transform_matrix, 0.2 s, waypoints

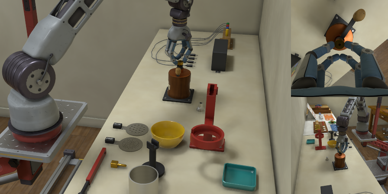R 664 531 987, 0 0 -100, -80 -60 0, 23, tips 19 -19 147, 18 20 147, -18 7 144, -18 -7 143. Camera 855 -997 1619, -19 86 -47, 98 21 0
matrix: 0.600 -0.800 -0.002 0.664 -0.800 -0.600 -0.001 0.531 0.000 0.002 -1.000 0.987; gripper: 0.023; thumb: 0.019 -0.019 0.147; index: 0.018 0.020 0.147; middle: -0.018 0.007 0.144; ring: -0.018 -0.007 0.143

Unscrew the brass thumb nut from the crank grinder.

matrix: 0.459 -0.888 -0.002 0.667 -0.888 -0.459 0.000 0.533 0.000 0.002 -1.000 0.987; gripper: 0.022; thumb: 0.019 -0.019 0.146; index: 0.018 0.020 0.146; middle: -0.018 0.006 0.143; ring: -0.018 -0.007 0.142
